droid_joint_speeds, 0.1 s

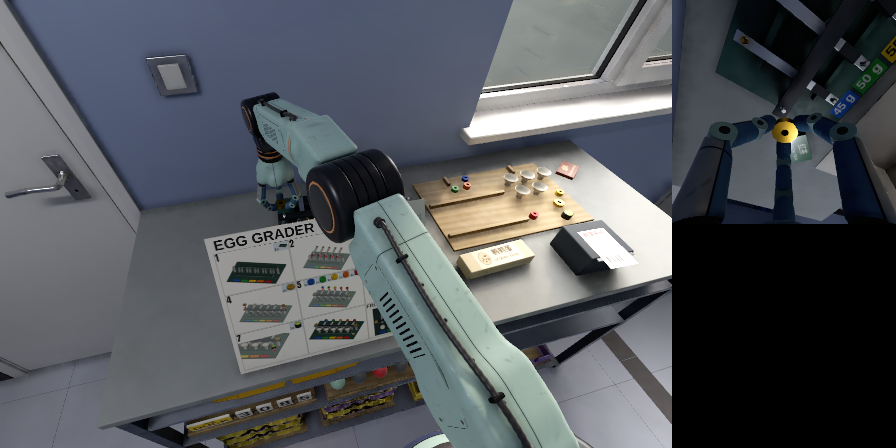R joints -15 61 39 -2 76 -161, 667 175 114, -1 -1 -100, -100 6 1, 23, tips 0 -19 146, 17 11 145, -17 9 145. Torso joints 313. Base. Head -15 48. Camera 45 192 704, 65 -17 -74, -26 -97 0

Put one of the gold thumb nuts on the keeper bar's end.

[-0.02, 0.05, -0.09, -0.01, 0.05, 0.02, 0.94, 0.000, 0.000, 0.000, 0.000, 0.000, 0.000, 0.000, 0.000, 0.000, 0.000, -0.001, -0.005, 0.00, 0.00, 0.00]
